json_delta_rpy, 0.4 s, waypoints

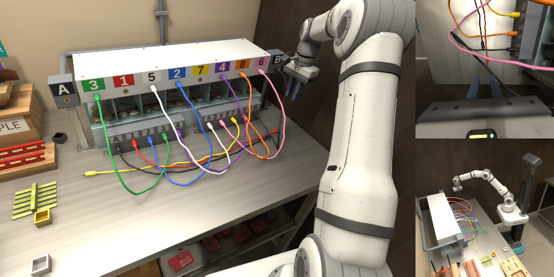R 635 -285 190, 0 0 -100, 97 25 0, 21. Base. Camera -1 259 615, 71 -25 -65, -28 -96 7

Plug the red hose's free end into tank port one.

{"arm": {"position": {"x": 5.2, "y": 9.5, "z": -139.1}, "rotation": {"roll": 0.1, "pitch": 0.1, "yaw": -0.6}}}
